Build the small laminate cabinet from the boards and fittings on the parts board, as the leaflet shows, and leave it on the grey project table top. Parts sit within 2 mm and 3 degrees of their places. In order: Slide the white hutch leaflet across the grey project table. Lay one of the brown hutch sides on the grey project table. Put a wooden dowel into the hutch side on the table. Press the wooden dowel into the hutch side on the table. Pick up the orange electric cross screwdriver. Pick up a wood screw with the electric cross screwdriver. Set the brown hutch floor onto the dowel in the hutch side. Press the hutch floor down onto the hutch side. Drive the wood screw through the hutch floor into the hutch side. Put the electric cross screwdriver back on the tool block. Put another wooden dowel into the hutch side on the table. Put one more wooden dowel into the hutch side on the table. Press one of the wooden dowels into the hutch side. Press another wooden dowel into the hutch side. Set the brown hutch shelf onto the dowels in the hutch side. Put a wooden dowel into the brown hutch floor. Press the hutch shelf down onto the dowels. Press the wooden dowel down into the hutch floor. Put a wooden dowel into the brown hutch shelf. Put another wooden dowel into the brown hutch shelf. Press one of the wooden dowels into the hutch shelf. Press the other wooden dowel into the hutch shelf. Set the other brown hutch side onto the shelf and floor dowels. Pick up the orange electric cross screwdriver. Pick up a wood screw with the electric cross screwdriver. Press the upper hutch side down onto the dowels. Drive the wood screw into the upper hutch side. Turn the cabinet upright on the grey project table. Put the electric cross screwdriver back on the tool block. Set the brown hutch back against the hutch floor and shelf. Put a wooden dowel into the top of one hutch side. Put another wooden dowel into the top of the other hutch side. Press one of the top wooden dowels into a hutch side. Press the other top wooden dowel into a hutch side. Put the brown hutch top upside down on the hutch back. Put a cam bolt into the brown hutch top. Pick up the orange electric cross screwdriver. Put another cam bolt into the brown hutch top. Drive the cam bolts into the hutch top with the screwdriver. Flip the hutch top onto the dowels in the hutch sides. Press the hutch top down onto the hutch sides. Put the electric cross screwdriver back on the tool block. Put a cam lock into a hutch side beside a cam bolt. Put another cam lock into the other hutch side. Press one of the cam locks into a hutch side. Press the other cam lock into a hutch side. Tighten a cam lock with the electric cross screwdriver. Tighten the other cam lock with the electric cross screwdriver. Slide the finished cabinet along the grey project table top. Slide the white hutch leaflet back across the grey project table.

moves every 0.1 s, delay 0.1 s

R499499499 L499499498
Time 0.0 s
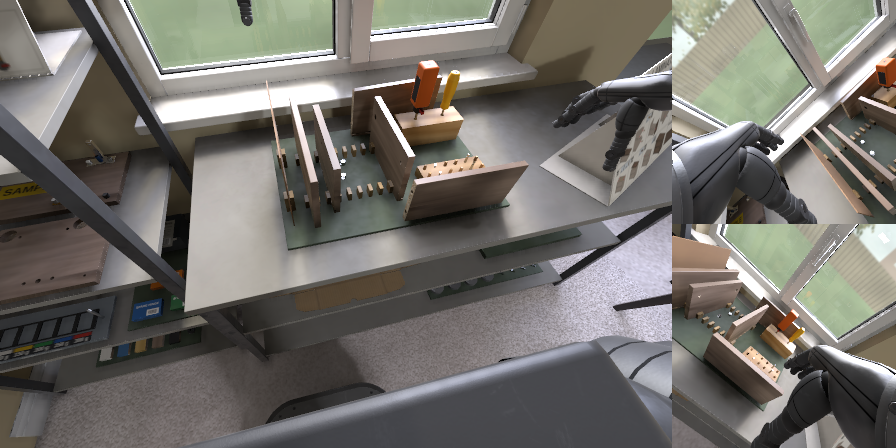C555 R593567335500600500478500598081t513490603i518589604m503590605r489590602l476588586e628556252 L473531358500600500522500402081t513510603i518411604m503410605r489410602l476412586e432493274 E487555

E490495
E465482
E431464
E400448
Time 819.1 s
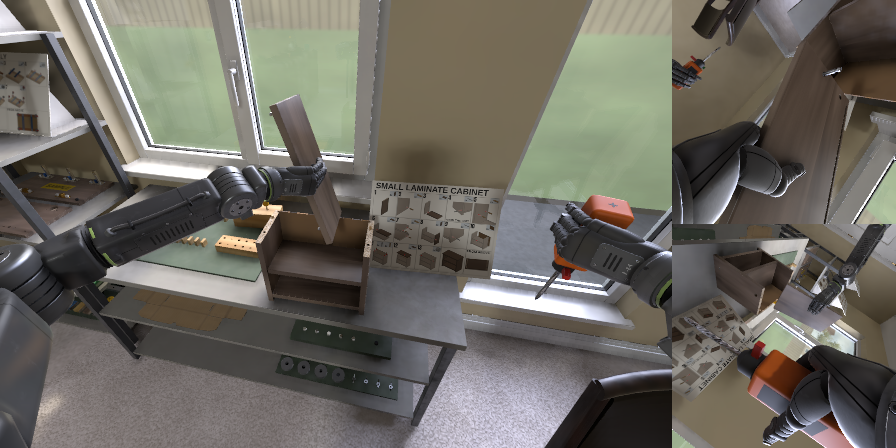C539 R593568332544519588410504544038t505502606i517561609m503545601r490545598l473563593e630556218 L487574393519501598404478519002t527467602i517448607m504457604r489448603l477447592e404568303 E512538

L500495498497500480500t493460468
L500496498497500480500m501508495
L500496498497500480500
L500497498498500479500
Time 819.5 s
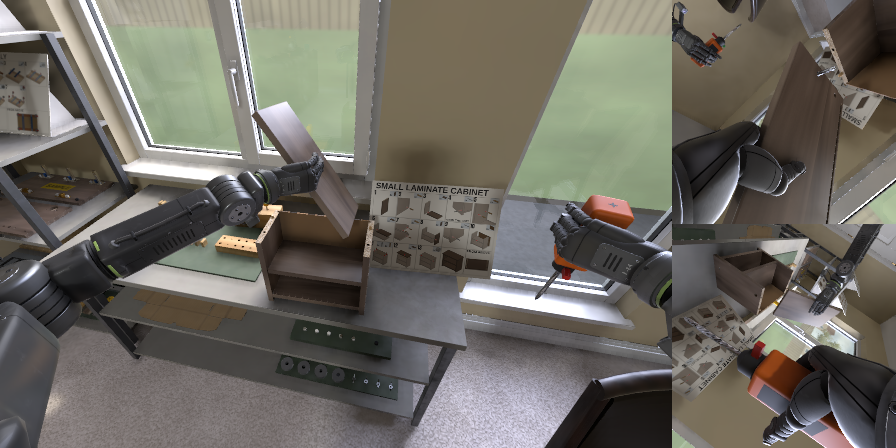C539 R593568332544519588410504544038t505502606i517561609m503545601r490545598l473563593e630556218 L488572393519501598402501519001t528467602i517448607m502459603r489448603l477447592e404574301 E512538

L499497498498499479500
L500498498497499479500
L499499498497499480500
L499499498497500480500
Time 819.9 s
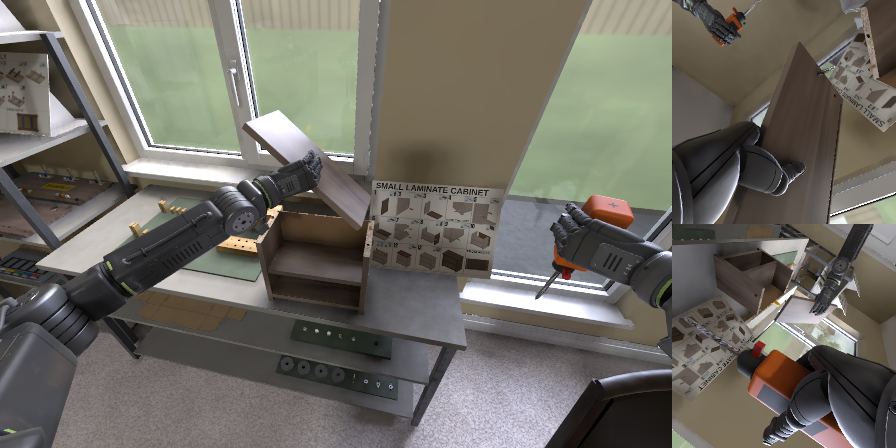C539 R593568332544519588410504544038t505502606i517561609m503545601r490545598l473563593e630556218 L488572393519501598405525518001t528467602i518448607m503458603r489448603l477447592e407584299 E512538

L499501498497500480500
L499501498497500479500
L500503497497500479500
L500504497497499479500
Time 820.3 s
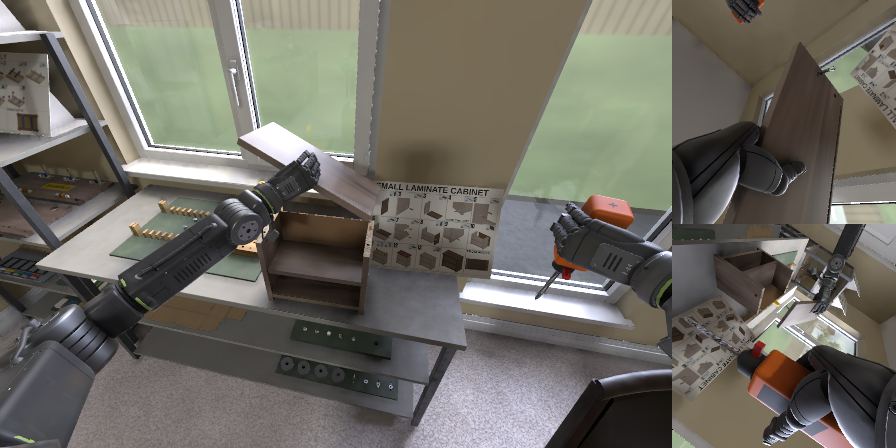C539 R593568332544519588410504544038t505502606i517561609m503545601r490545598l473563593e630556218 L488573393519501598413547516001t528467602i518448607m503458603r489448603l477447592e410592297 E512538

L499505498497499480500
L499506498497499480500
L499506498497500480500
L500507498497500479500
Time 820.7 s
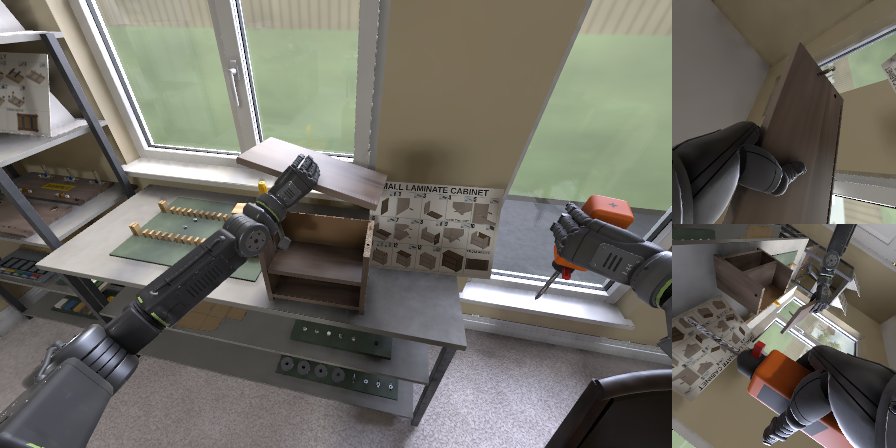C539 R593568332544519588410504544038t505502606i517561609m503545601r490545598l473563593e630556218 L487575393519501598426566513001t528467602i517449607m503458603r489448603l477447592e416600295 E512538

L499507498497500479500
L499509498497499479500
L500509498497500480500
L500510498497499480500e515511497
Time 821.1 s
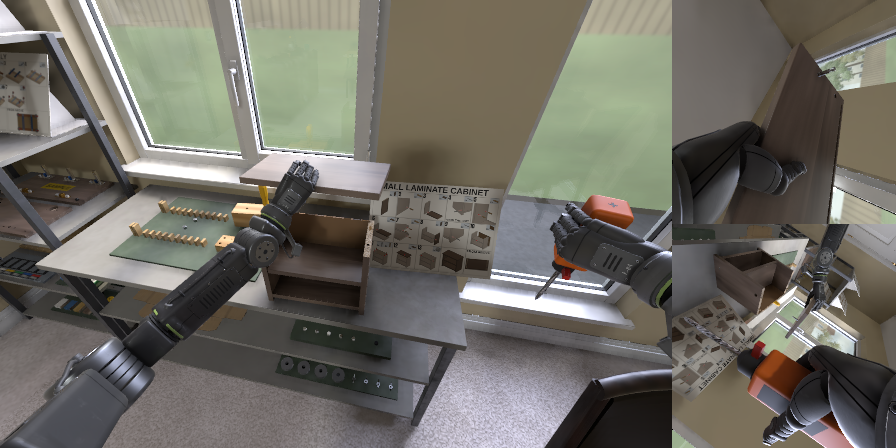C539 R593568332544519588410504544038t505502606i517561609m503545601r490545598l473563593e630556218 L487578393519501598444582510001t528467602i517449607m503458603r489448603l477447592e420606293 E512538

L499511498497500480500e515510498
L499511498497500480500e515510497
L499508498498500486500e512507498
Le508504500
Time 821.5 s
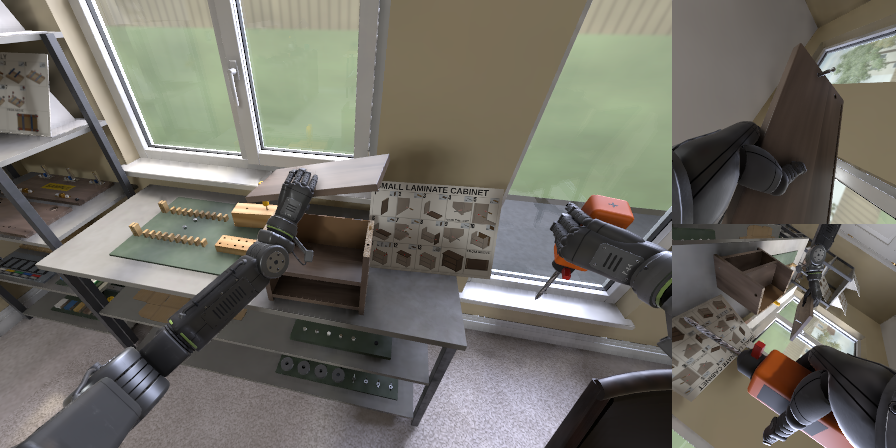C539 R593568332544519588410504544038t505502606i517561609m503545601r490545598l473563593e630556218 L487582393519500598464593507001t528467602i517449607m503459603r489448603l477447592e425609291 E512538

hold
hold
hold
hold
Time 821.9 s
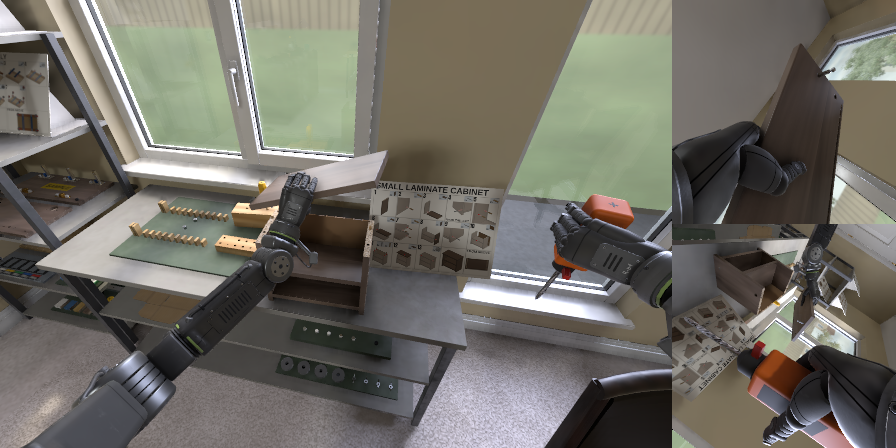C539 R593568332544519588410504544038t505502606i517561609m503545601r490545598l473563593e630556218 L488583393519500598470595505001t528467602i517449607m503459602r489448603l477447592e427611291 E512538

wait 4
L499503498499500493500
L499508498498500486500
L500513498497500481500
L500514498497500479500
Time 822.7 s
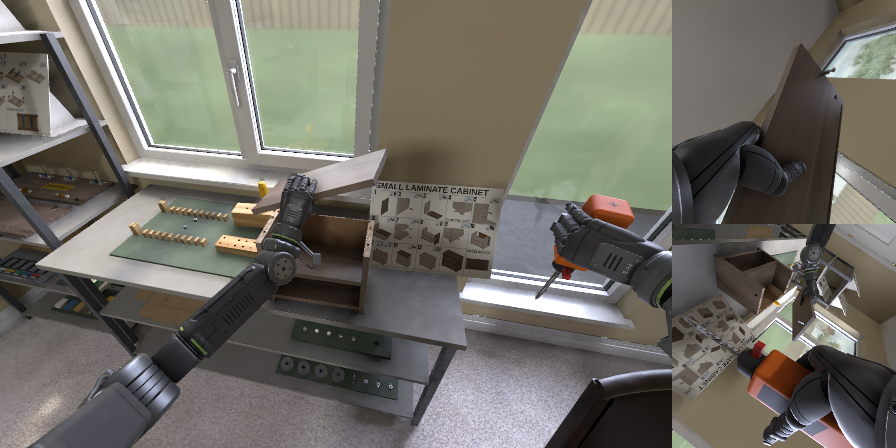C539 R593568332544519588410504544038t505502606i517561609m503545601r490545598l473563593e630556218 L488585393519500598479598504001t528467602i517449607m503459602r489448603l477447592e428612291 E512538

L500516498497500479500
L499516498496500480500
L499514498497499482500
L499512498497499484500
